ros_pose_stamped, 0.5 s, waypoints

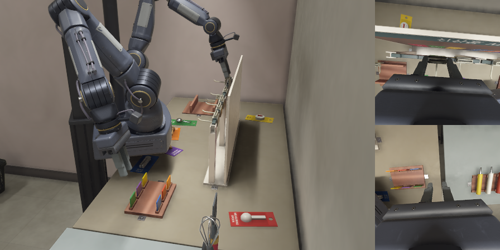R -27 -503 223, 23 -11 -97, -40 -91 0, 24. L 472 126 304, 31 -14 -94, -42 -91 0, 49. Base. Camera -27 -1351 717, 19 90 -40, 98 -21 0
right_pose: {position: {x: -0.0266, y: -0.5029, z: 0.2232}, orientation: {x: 0.970, y: -0.204, z: 0.127, w: 0.028}}
right_gripper: {position: 0.0238}
left_pose: {position: {x: 0.4721, y: 0.1257, z: 0.3035}, orientation: {x: 0.963, y: -0.210, z: 0.167, w: 0.035}}
left_gripper: {position: 0.0494}
base: {forward: 0.0000, left: 0.0000, turn_left: 0.000}

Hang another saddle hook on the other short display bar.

right_pose: {position: {x: -0.0268, y: -0.5031, z: 0.2231}, orientation: {x: 0.970, y: -0.204, z: 0.127, w: 0.029}}
left_pose: {position: {x: 0.4726, y: 0.1270, z: 0.2977}, orientation: {x: 0.963, y: -0.210, z: 0.167, w: 0.034}}
left_gripper: {position: 0.0304}
base: {forward: 0.0001, left: -0.0001, turn_left: 0.000}
